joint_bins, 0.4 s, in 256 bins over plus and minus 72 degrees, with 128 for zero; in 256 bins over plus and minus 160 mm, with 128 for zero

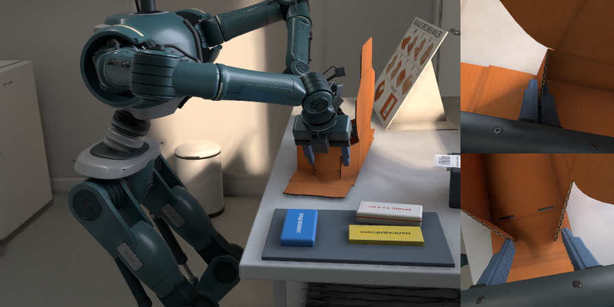R joints 100 52 -110 91 -53 57 -64, 505 -182 883, 4 58 -82, 100 -4 2, 65. L joints 109 25 -127 114 -140 62 -70, 532 88 869, 73 -3 -68, -4 -100 0, 2. Torso joints 312. Base. Camera 693 -1413 1296, -30 90 -30, 95 30 -5

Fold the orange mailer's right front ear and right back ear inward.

135 118 123 133 119 126 146 91 128 128 128 128 128 128 128 0 127 128 128 128
